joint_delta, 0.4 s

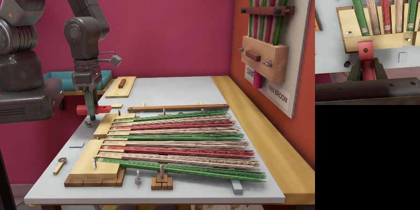R joints 29 39 118 1 23 -19, 317 -214 79, 1 1 -100, -19 -98 -1, 29. Torso joints 508. Base. Camera 406 -969 349, 13 93 -34, 99 -15 -4

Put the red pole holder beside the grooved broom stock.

R629541410490549380471 B500500500
